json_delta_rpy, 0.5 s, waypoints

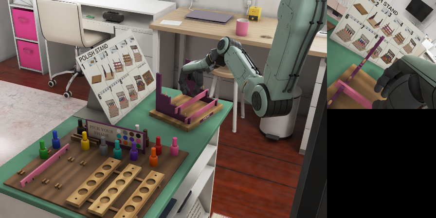R 273 -495 114, 7 -8 -99, 75 -66 11, 15, tips 19 39 149, 31 73 150, 9 73 150, -13 49 79. Base. Camera 480 900 803, -6 -87 -48, -100 6 2

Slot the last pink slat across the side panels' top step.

{"arm": {"position": {"x": 156.7, "y": 124.2, "z": 30.8}, "rotation": {"roll": -2.1, "pitch": -2.8, "yaw": 4.5}, "thumb": {"thumb_x": 0.1, "thumb_y": 0.3, "thumb_z": 0.0}, "index": {"index_x": 0.0, "index_y": -0.3, "index_z": 0.0}, "middle": {"middle_x": 0.0, "middle_y": -0.5, "middle_z": 0.0}, "ring": {"ring_x": 0.0, "ring_y": 0.1, "ring_z": 0.2}}}
